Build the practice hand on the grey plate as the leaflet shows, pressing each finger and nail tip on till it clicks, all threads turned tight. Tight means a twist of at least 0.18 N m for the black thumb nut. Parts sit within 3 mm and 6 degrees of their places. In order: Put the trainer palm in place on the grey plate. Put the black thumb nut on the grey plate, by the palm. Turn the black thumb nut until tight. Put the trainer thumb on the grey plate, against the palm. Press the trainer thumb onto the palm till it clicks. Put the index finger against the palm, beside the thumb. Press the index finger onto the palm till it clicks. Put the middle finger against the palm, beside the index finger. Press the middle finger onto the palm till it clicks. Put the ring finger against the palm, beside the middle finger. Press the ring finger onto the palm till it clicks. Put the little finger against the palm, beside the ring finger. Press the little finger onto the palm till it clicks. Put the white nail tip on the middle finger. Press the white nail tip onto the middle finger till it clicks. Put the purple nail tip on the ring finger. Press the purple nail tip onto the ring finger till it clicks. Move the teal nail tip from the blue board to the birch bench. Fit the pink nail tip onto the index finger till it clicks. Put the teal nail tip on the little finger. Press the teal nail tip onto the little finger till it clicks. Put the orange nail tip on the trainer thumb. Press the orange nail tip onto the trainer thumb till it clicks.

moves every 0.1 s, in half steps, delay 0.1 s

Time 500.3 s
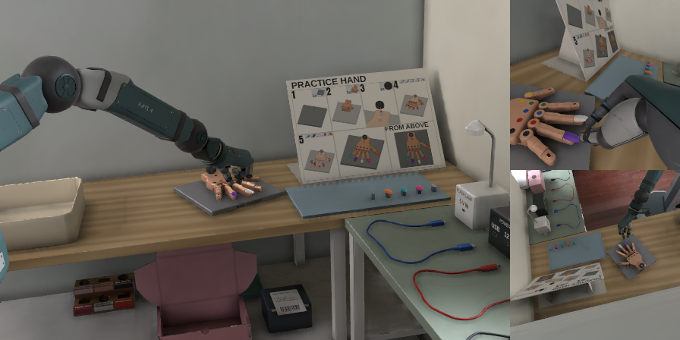C519 R477631612489585552596496528019t514523627i515571629m507543572e406547515

Rt501468496i500534495m499500502
Rt501477495i501518496
hold
hold
hold
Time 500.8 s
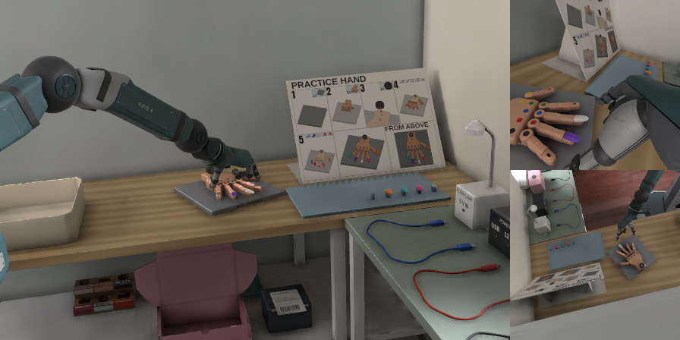C519 R477631612489585552596496528071t515489623i515606624m506543574e406547515

Rt500499500
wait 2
R504500498 B500500501
R506500495 B500500503
R507500493500502502500 B500500506
R507498493 B500500509
R509498491500502500500 B500500511
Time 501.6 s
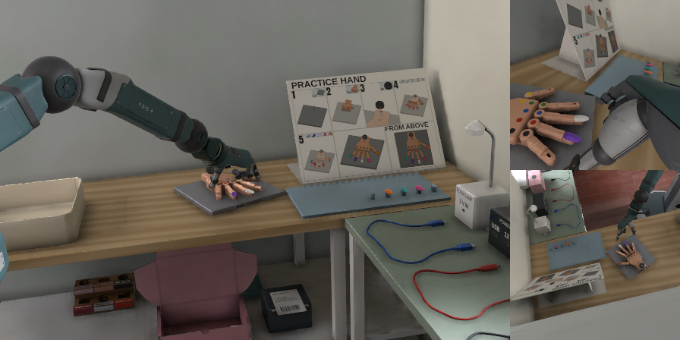C519 R477631613488585552596496528072t515488623i515606624m506543574e406547515

R515500485500502500500 B500500513
R520500480500504500500 B500500516
R526500478500504500500 B500500518
R530500473500506500500 B500500519
R535500469500506500500 B500500520
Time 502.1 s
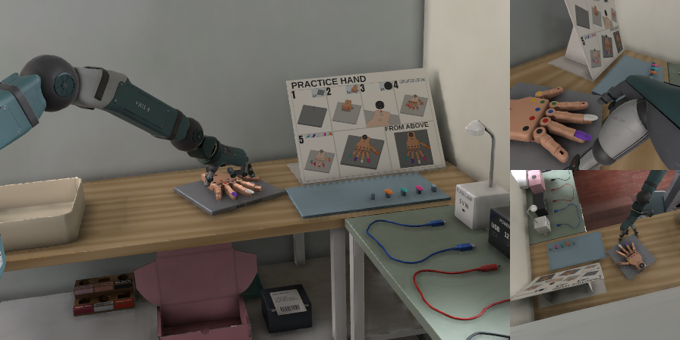C519 R473631616487585551595496530072t515488623i515606624m506543574e405547517

R539498464500508500500 B500500522
R543500462500508500500 B500500524
R545500460500508500500 B500500524
R547500458500508500500 B500500525
R552500455500510500500 B500500525
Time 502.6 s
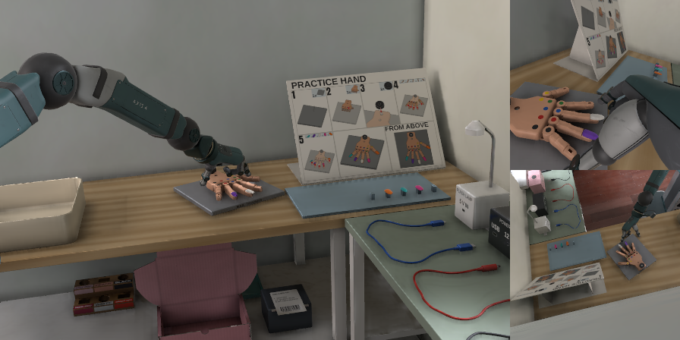C519 R471630618487585551595496531072t515488623i515606624m506543574e404546518

R552500455500510500500 B500500525
R554500453500510500500 B500500525
R554500453500510500500 B500500525
R554500453500510500500 B500500524
R552500455498510500500 B500500523
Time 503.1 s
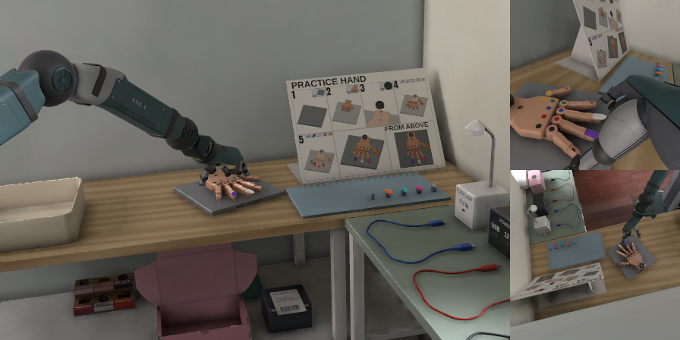C519 R470631618487585551595496531072t515488623i515606624m506543574e404545519

R552498455498508500500 B500500521
R551498457500508498500 B500500520
R547500460500508498500 B500500518
R545500462500508500500 B500500517
R541500466500508500500 B500500514
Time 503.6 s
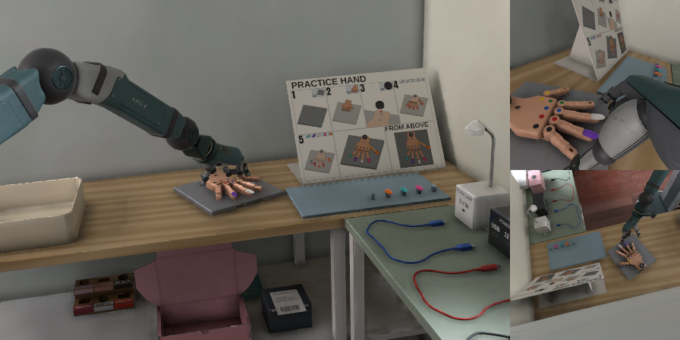C519 R471631617487585551595496531072t515488623i515606624m506543574e404544519

R537500469500508500500 B500500512
R534500471500506500500 B500500510
R528500475500506500500 B500500508
R522500480
R519500482500504500500 B500500502
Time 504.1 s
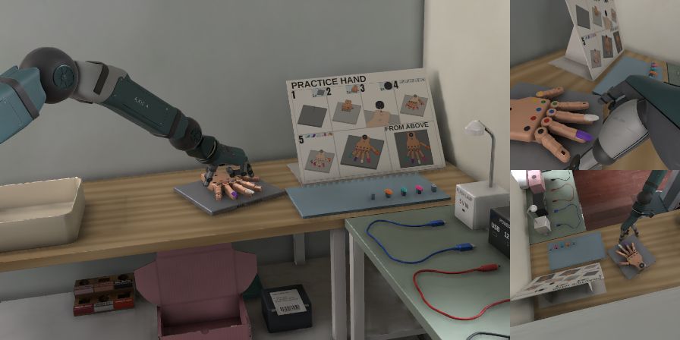C519 R474631615488585551596496529072t515488623i515606624m506543574e405544519

R517500484
R511500489
R507500493
R504500496500500500500
hold
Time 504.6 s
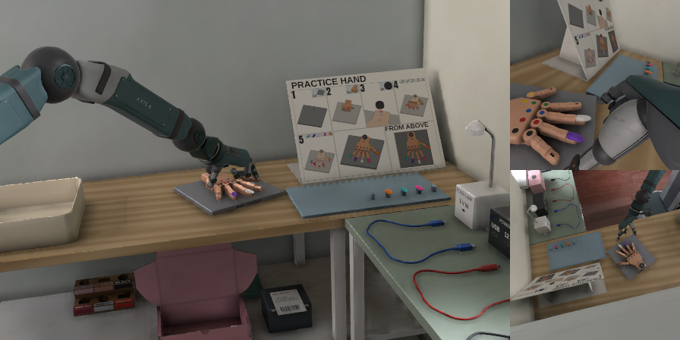C519 R476630613489585551596496527072t515488623i515606624m506543574e406543518

hold
hold
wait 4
B506500500
B517500500
B529500500
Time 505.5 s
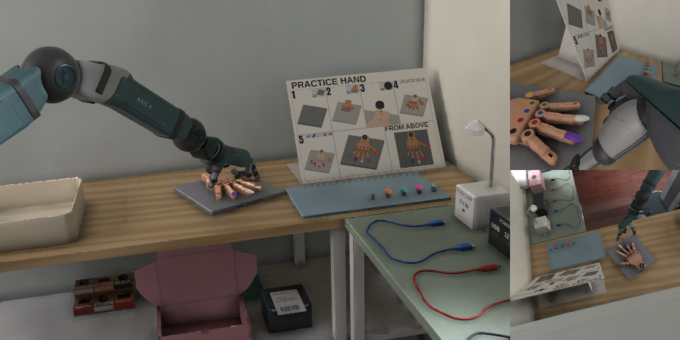C519 R477630613490585551596495527072t515488623i515606624m506543574e408543518

B541500500
B551500500
B559500500
B564500500
B568500500
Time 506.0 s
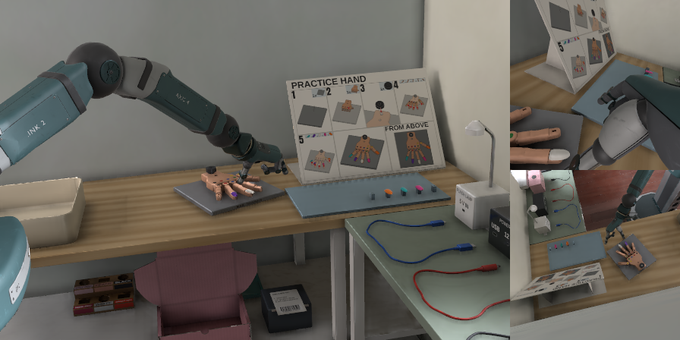C519 R501631618489585551596496527072t515488623i515606624m506543574e434543524

B570500499
B569500499
B565500499
B559500500
B551500500
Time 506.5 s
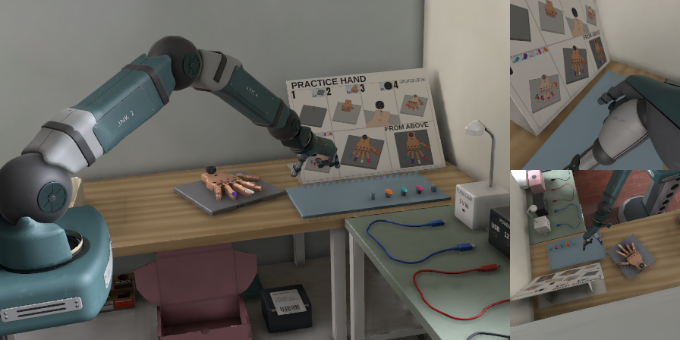C519 R535631626489585551596496527072t515488623i515606624m506543574e467543532

B542500500
B530500500
B518500500
hold
hold
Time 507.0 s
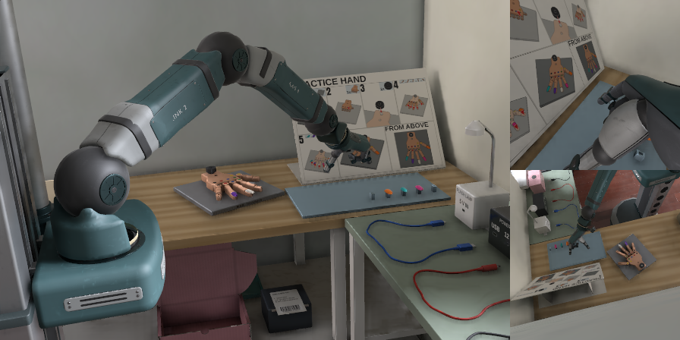C519 R551631630489585551596496527072t515488623i515606624m506543574e480543535

hold
hold
hold
hold
hold
hold
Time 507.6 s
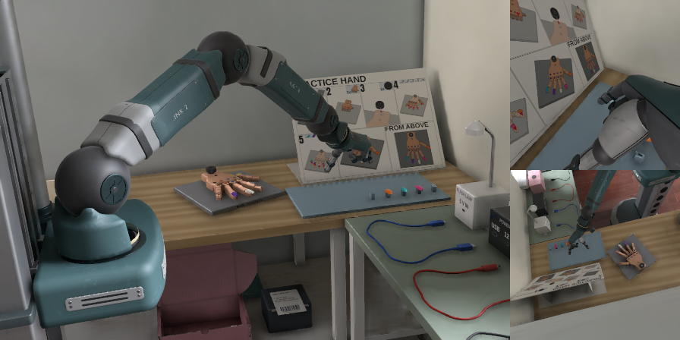C519 R551631630490585551596496527072t515488623i515606624m506543574e480543535

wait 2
R515502489498502500500t500508502i500492502
R532506473496504500500t500516501i500483500
R554512457492506501500t500515499i500484498
R571516444490506499500t500511496i500488492
R584518432488508499500t500509490i501488484
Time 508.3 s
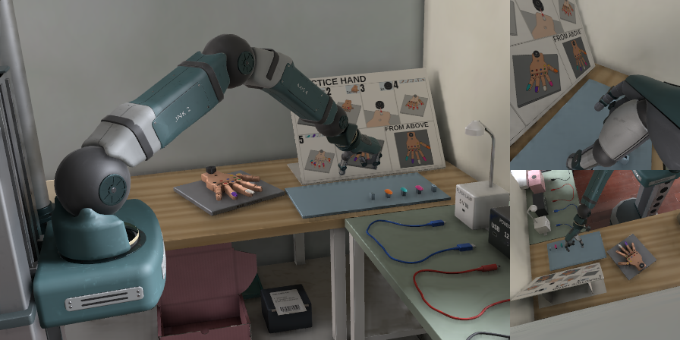C519 R561633622491588547597497524045t515505623i515587622m506543574e484546533

R590518428488508501500t500511484i501489486
R586516430488508501500t500510486i501490491
R575516439490506501500t501511491i501491497
R556512455492504501500t501510497i501494499
R537508469496504500500t501505499i501495500
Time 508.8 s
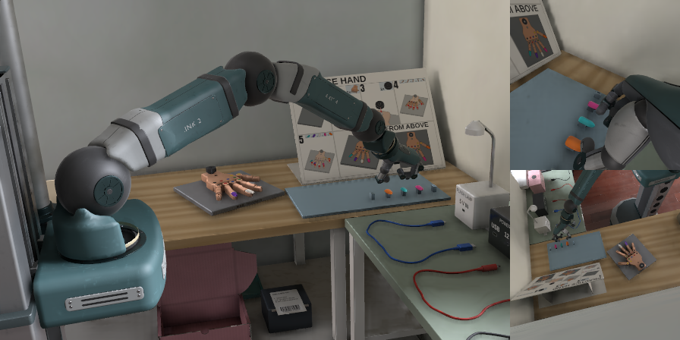C519 R580637607493592539598500518021t517521606i517570607m506543574e493554527

R521502482498502500500
hold
Rt500501500
hold
Rt500503500
R500502502t500501500i500497499
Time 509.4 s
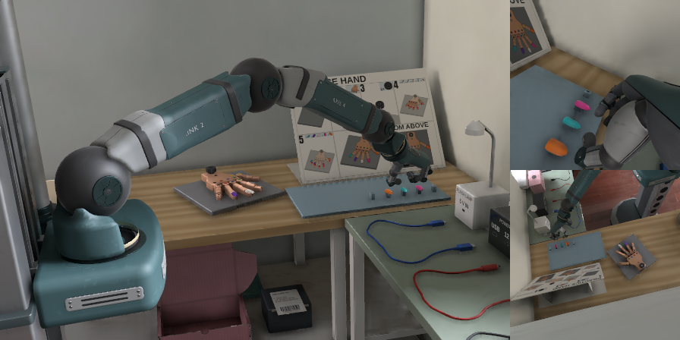C519 R583638605493592538598500518016t517524606i518568608m506543574e494555527

R503506512502500500500t500504500i500495500
R506512522t500504500
R504518524504500500500
R502520522t500503500
R502516518t501503499i501495498m500500499
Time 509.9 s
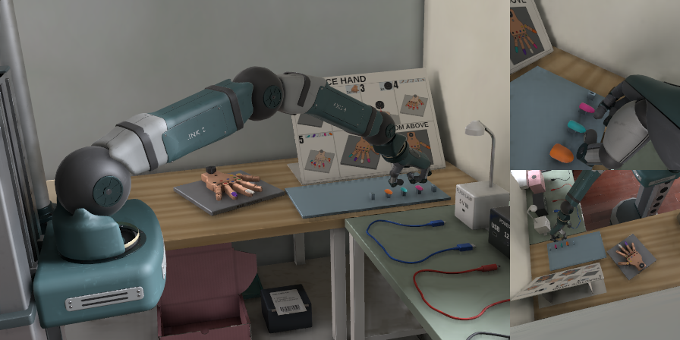C519 R583640608493591540598500517010t517529606i518564608m506543574e495561529

R501514514502500502500t501509496i502489495m501500497
R501510512t500500499i500498499m500501500
R499508508t500498501i499504502
R498502504502500500500
Rm500500501
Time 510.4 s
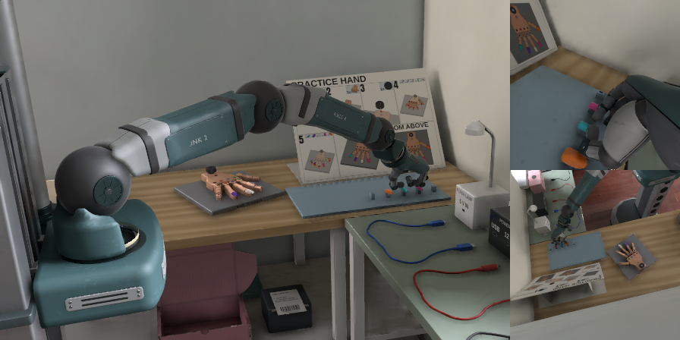C519 R583643612493591541598500517006t518532605i518561607m506544573e495566530

hold
hold
R500504502
R501508506
R501512508
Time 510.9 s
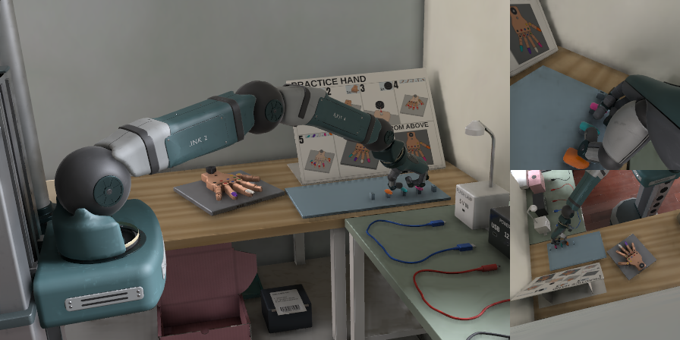C519 R583644612493591542599500517008t518531606i518563608m506544574e495567530

R499512506
R499506506
R498506504
hold
hold
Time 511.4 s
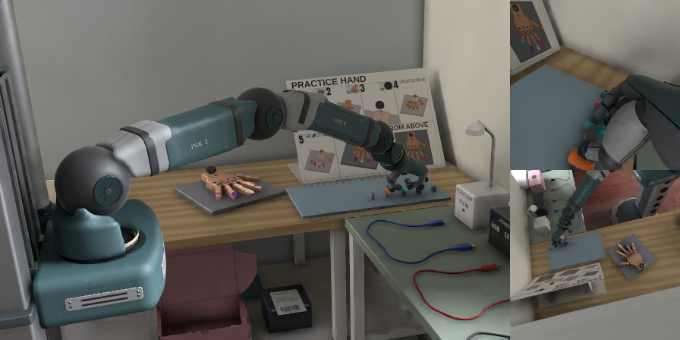C519 R583645613493591542598500517008t518530606i518562607m506544574e495569531

Ri500501500
hold
Rt500501501
R500506502
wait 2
Rt500505500i500496501
R498508500t500505499
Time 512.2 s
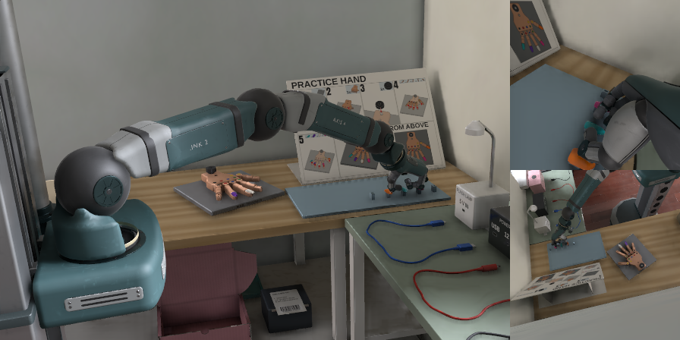C519 R583645614493591542598500517007t518531607i518563607m506544574e495570531

Ri501495500
R500506500t500498499i501494499
Ri501494500
Rt500498500i500499500
Rt500501500i500500499m500500499
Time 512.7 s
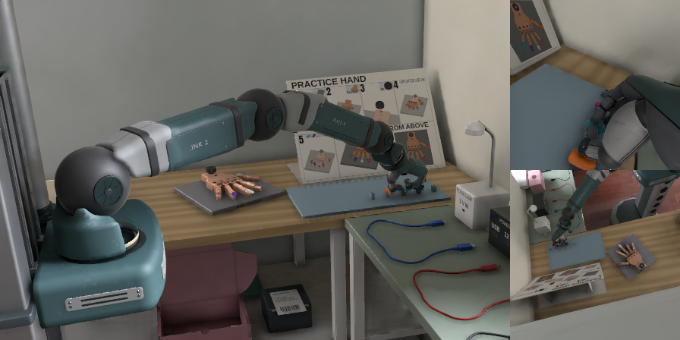C519 R583645614492591542598500517002t518532606i519556608m506544574e495570531

Rm500500497
Rt500502499i500499499
Rm500500497
hold
hold
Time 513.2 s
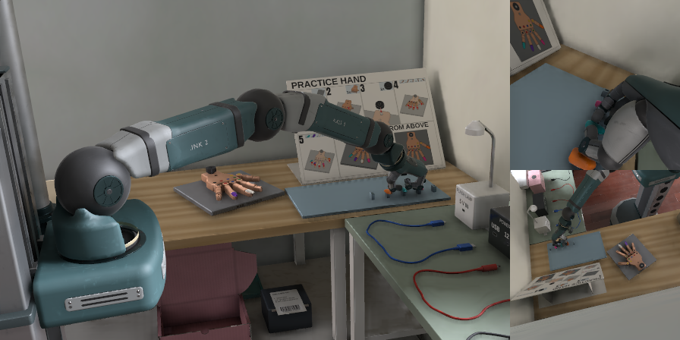C519 R583646614492591542598500517002t518533606i519557608m506544570e495570531

Rm500500499
hold
R500502500
R500500500
R500498500
hold
R502496500
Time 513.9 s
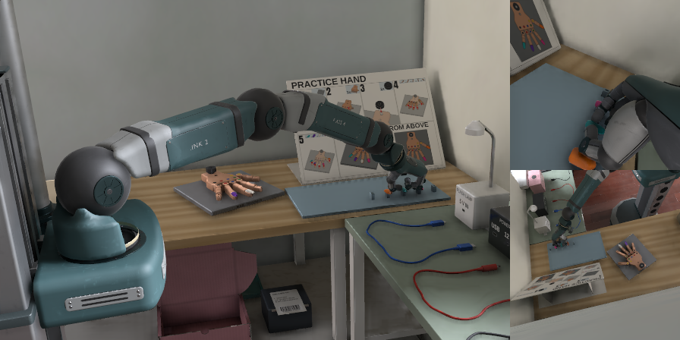C519 R583645614492591542598500517002t518533606i519557608m506544569e495570531

hold
hold
hold
R500498500
R500496500
R500494500
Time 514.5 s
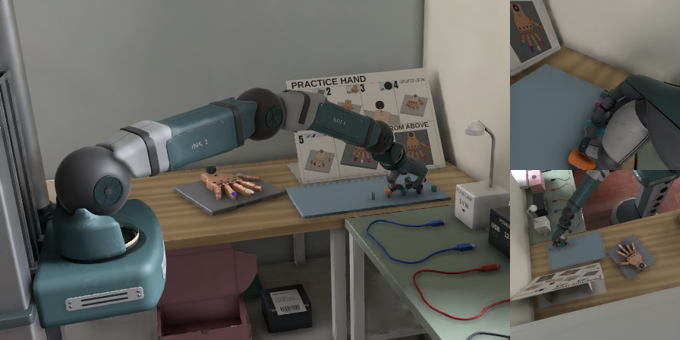C519 R583645614492591542598500517002t518534606i519557608m506544569e495569531

R500494500
R500494500
R500494498
R500494498
hold
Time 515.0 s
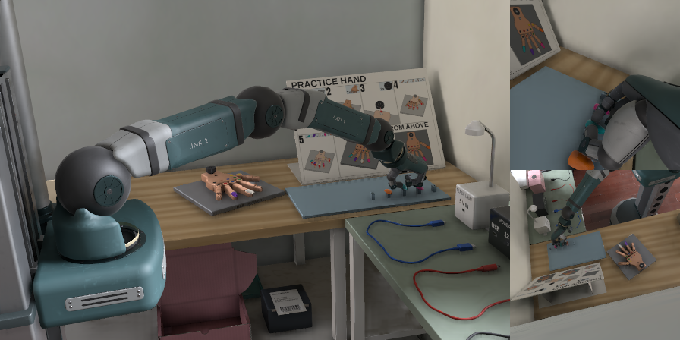C519 R583643614493591542598500517002t518534606i519557608m506544569e495568530

hold
hold
R500490500504502498500
R498480500506502497500
R491468511514504495500
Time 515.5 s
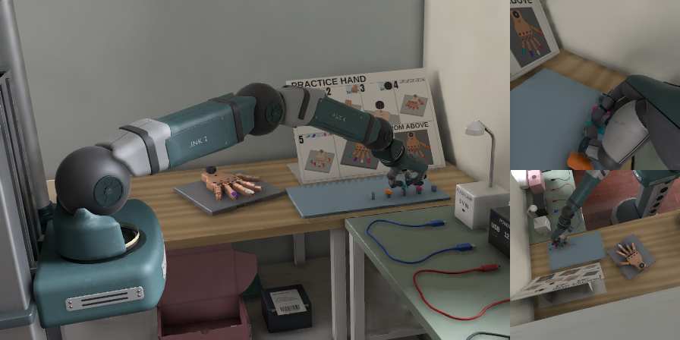C519 R583641614494590544599499516002t518534606i519557608m506544569e495565530

R480464526520506494500
R466472545528506494500
R455486560532506493500
R450498569534504495500
R448500571534504497500
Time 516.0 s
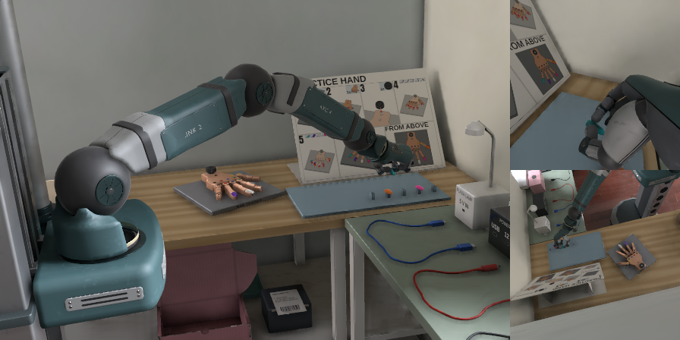C519 R575635626501577563599490510001t518534606i519556608m506544569e490559533

R452500566534502499500t499501500i500498499
R457498560532502499500
R466498547524500500500
R477498532516500501500
R487500517
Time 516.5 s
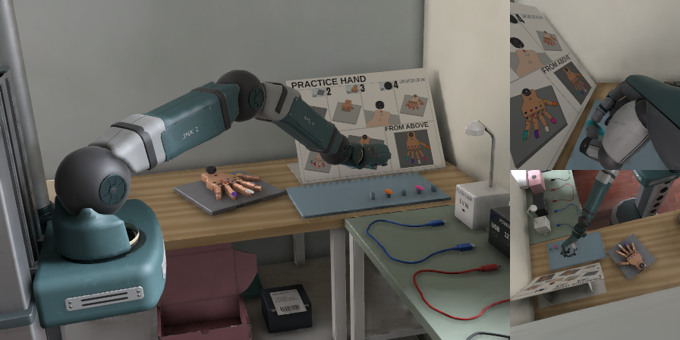C519 R565634640502561579599488507001t518534606i519556608m506544569e486562539

R495500506504500500500
hold
hold
hold
B493500498
B480500494
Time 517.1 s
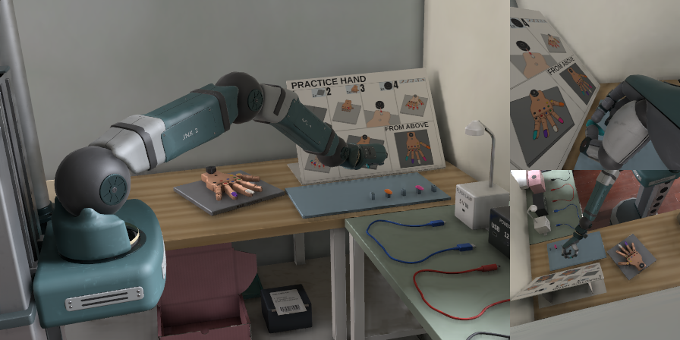C519 R565634641502559581599488506001t518534606i519556608m506544569e485563539

B465500489
B452501485
B443501482
B437501481
B435501482
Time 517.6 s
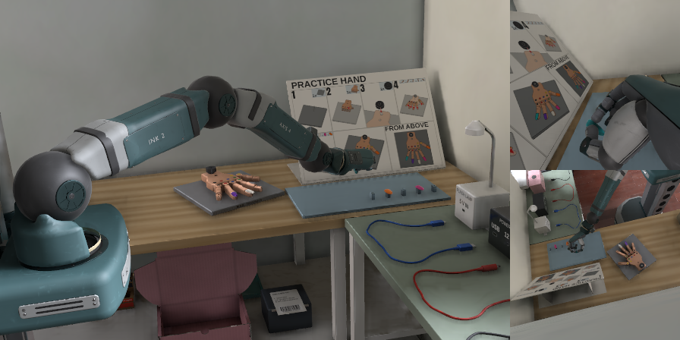C519 R551634629506559580599488502001t518534606i519556608m506544569e464563530

B437501481
B443501483
B453501486
B465500490
B480500495
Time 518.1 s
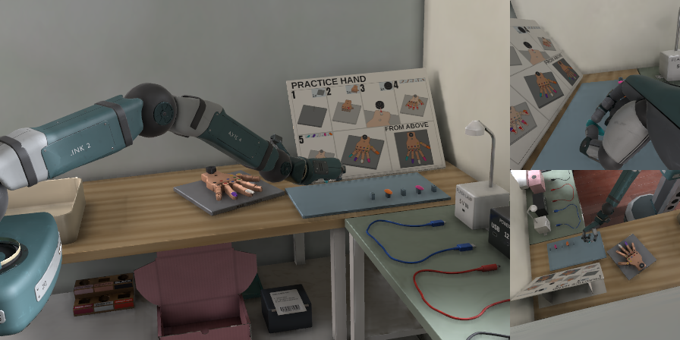C519 R532634615511559580599488496001t518534606i519556608m506544569e441563522

B490500499
B488500501
B475500504
B460500507
B448500510
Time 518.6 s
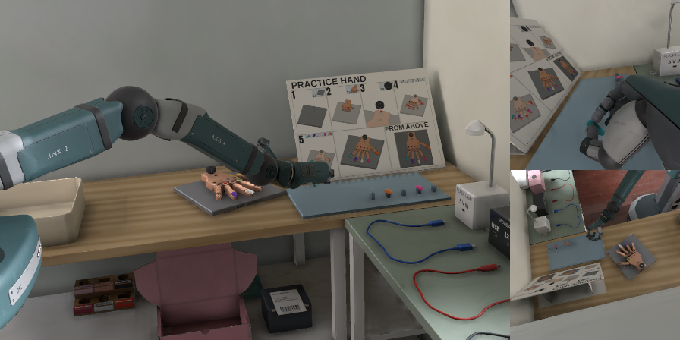C519 R522635614510559580599488496001t518534606i519556608m506544569e430563521

B440499511
B436499512
B436499512
B439499510
B446500509
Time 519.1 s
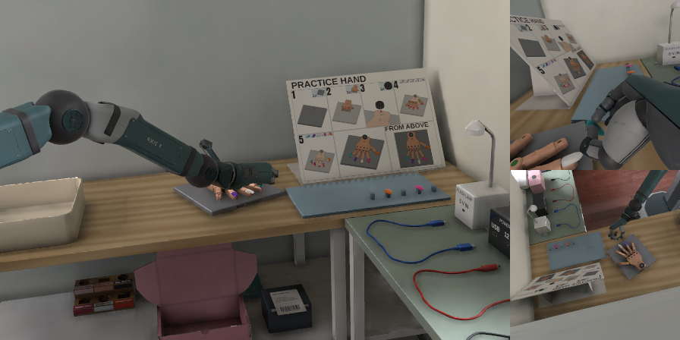C519 R485634617507559580599488500001t518534606i519556608m506544569e396563520

Rt500502499i500498500 B457500506
B470500505
B485500504
hold
hold
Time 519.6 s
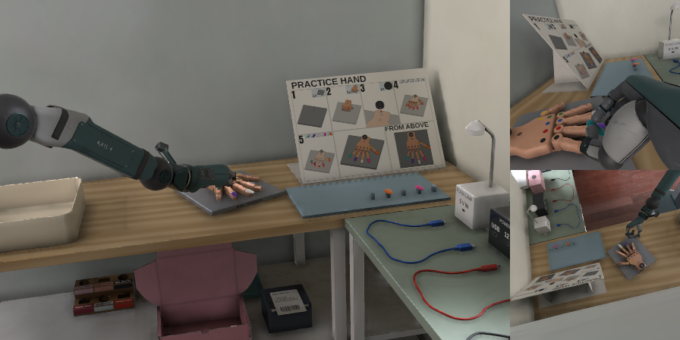C519 R466634617506559580599488502001t518534606i518556608m506544569e382563518

hold
hold
hold
hold
R500508498504502500500
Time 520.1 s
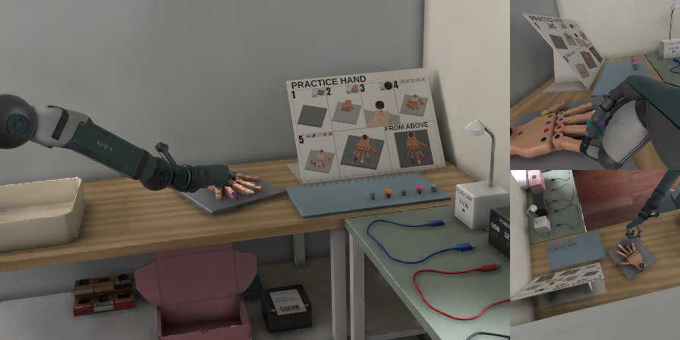C519 R466634617506559580599488502001t518534606i518556608m506544569e382563518

R500518496508504499500
R501528492512504501500
R501530492514504501500
R499524494512504501500
R499520494510502501500
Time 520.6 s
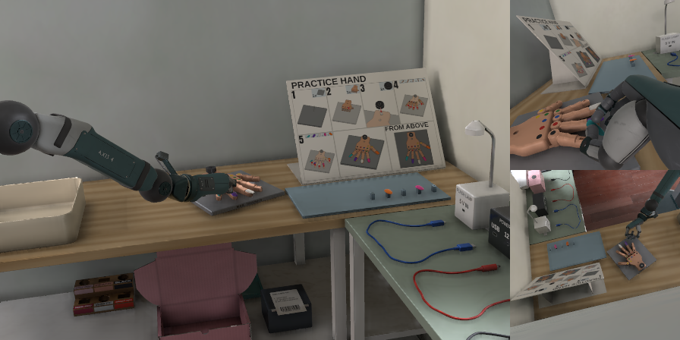C519 R466639616508552585599488498001t518534606i518556608m506544569e383568519

R500510496506502499500
hold
hold
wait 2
R499500508
R495500514500498502500
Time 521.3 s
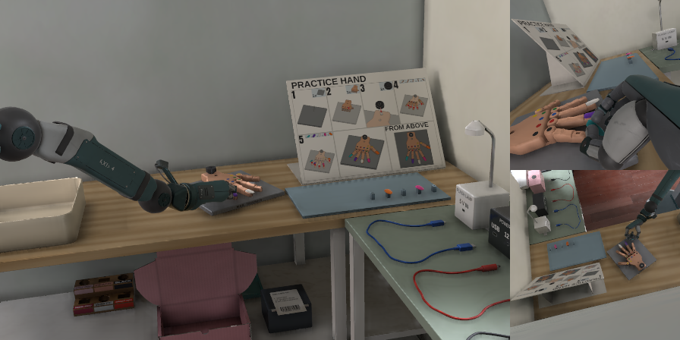C519 R466641615509549587599488497001t518534606i518556608m506544569e383569519

R495502516
R495500514
R497502510502500502500
R497502510
R499504508
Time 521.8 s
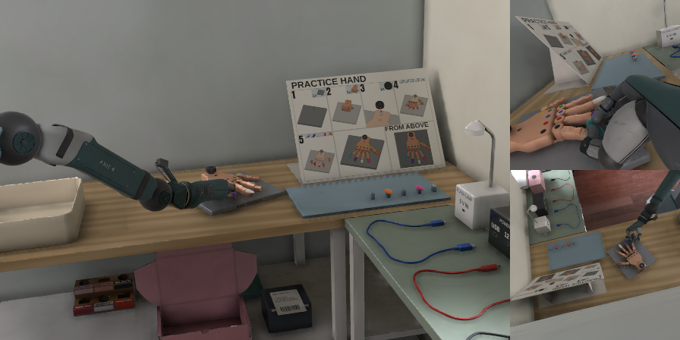C519 R465642619507549587599490497001t518534606i518556608m506544569e383572520

R499504506
hold
R500500500
R500500500500500500500
hold
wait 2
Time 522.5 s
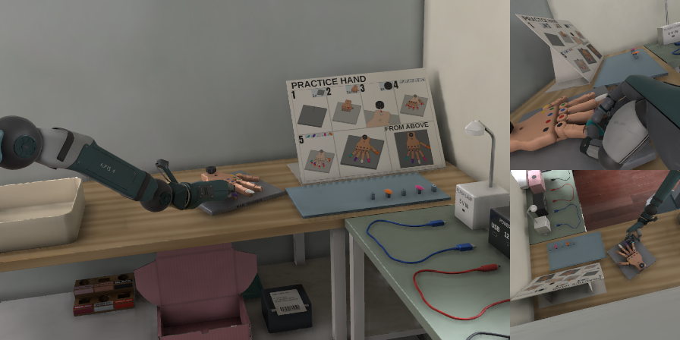C519 R465642620507549587599490498001t518534606i518556608m506544569e383573520

R502500500
hold
R504502500
hold
R502502500
hold
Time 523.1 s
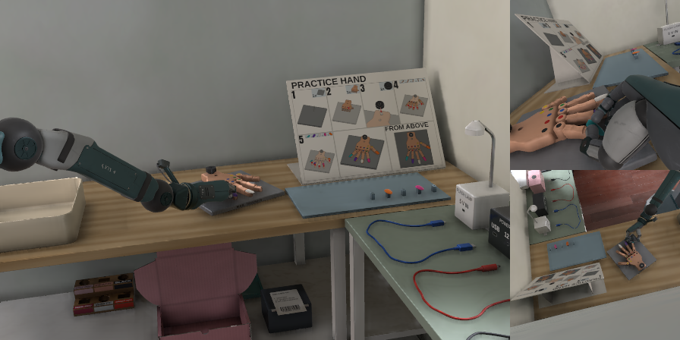C519 R466643620507549587599490498001t518534606i518556608m506544569e383574520

hold
hold
R500502500
hold
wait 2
Rt501501500i501497498
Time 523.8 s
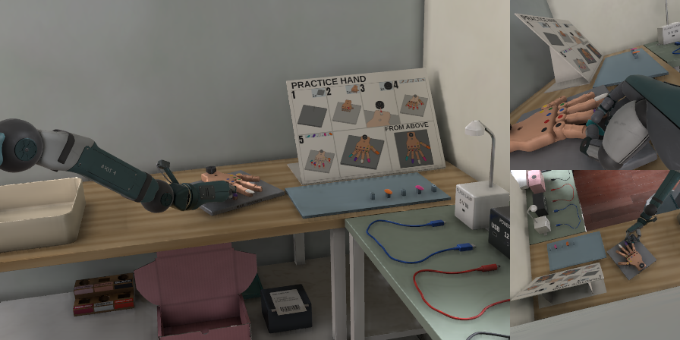C519 R466643620507549587599490498000t518534606i518556608m506544569e383575520

hold
hold
R502502502
hold
hold
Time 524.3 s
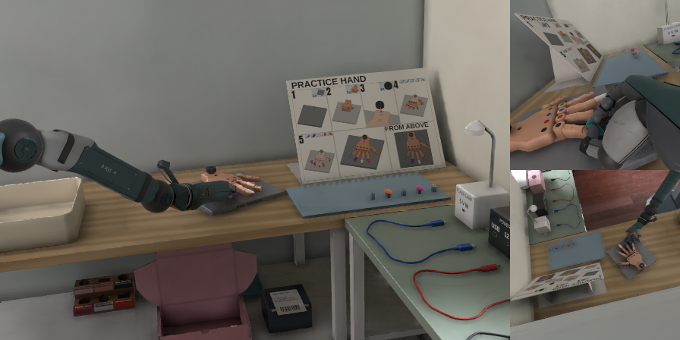C519 R466643620507549587599490498000t518534606i519555608m506544569e383575520

hold
hold
R502500502
R502498500
R500496500
R500496500
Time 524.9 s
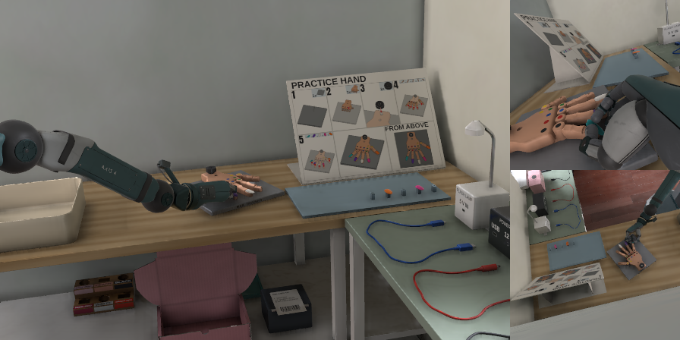C519 R466643620507549587599490498000t518534606i519555608m506544569e383575520

hold
hold
hold
R500500498
R498500498
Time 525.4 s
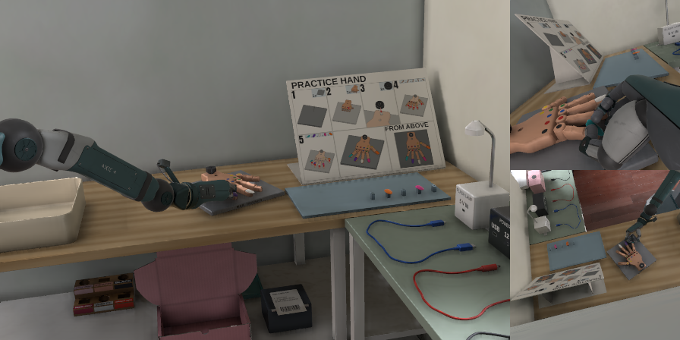C519 R466643620507549587599490498000t518534607i519555608m506544569e383575520

hold
R498500500
R498500500
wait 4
R502500500
R502502502
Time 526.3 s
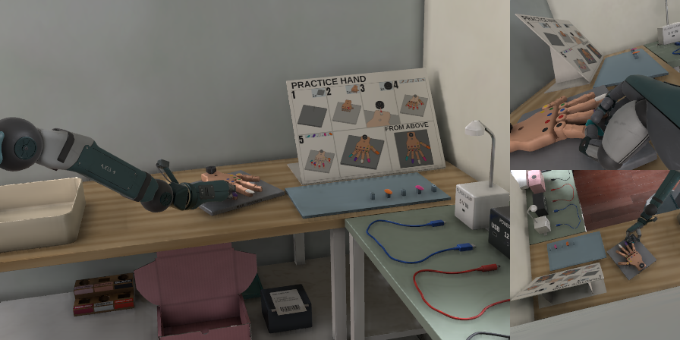C519 R466643620507549587599490498000t518534607i519555608m506544569e383574520

hold
hold
R500502502
hold
hold
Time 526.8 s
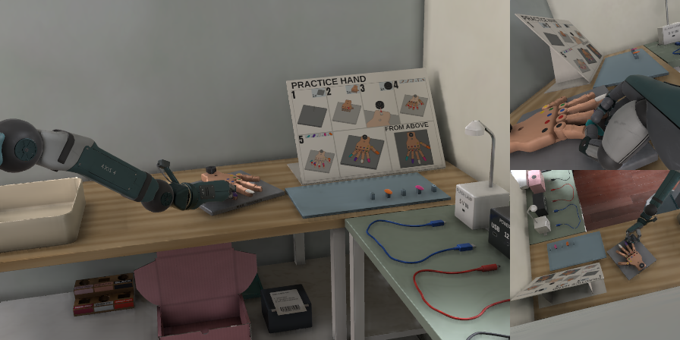C519 R466643620507549587599490498000t519534606i519555608m506544569e383575520

R500500500498500498500
R500496498494498499500
R500496498486496499500
R500494500480494500500
R498494500480494500500
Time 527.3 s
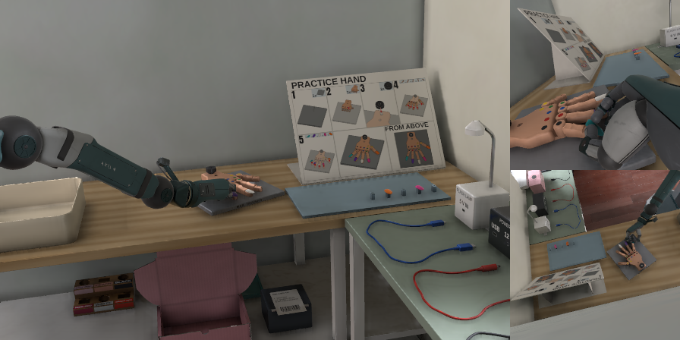C519 R466643620505556583599489501000t519534607i519555608m506544569e383573520

R498496500482494500500
hold
hold
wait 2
R500500502
R500502502
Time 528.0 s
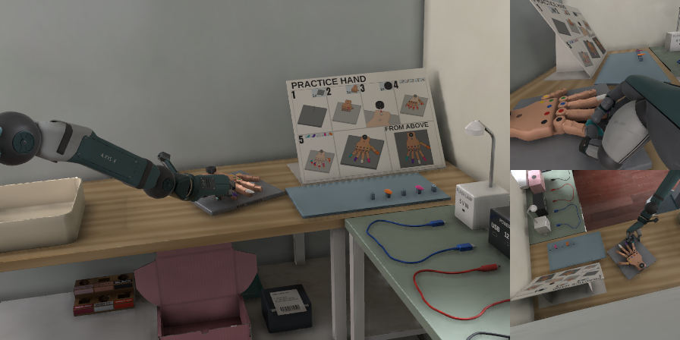C519 R465642620503562578599489504000t519534607i519555608m506544569e383572520

R500504502
hold
R500502500
hold
hold
hold
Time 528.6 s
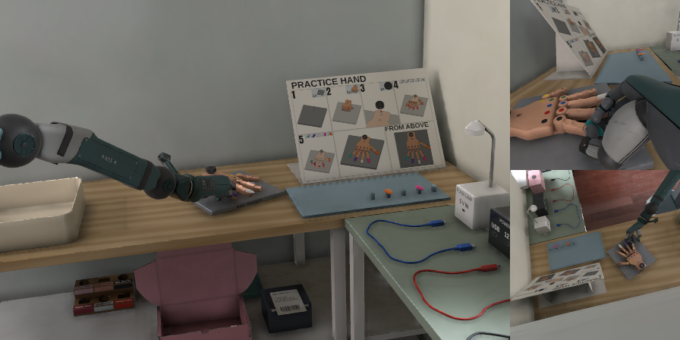C519 R465643620503562578599489505000t519534607i519555608m506544569e383572520

hold
R502502500
hold
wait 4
R502502500
Rt500502499i500499500
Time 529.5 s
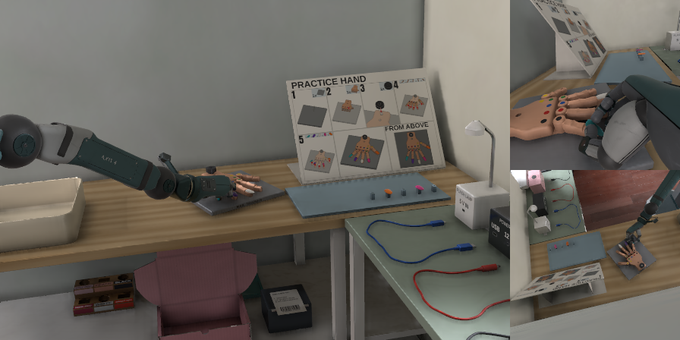C519 R466643620503562578599489504000t519534606i519555608m506544569e383573520

hold
hold
R500498502496498500500
R500496502494498499500
R500494502488494499500
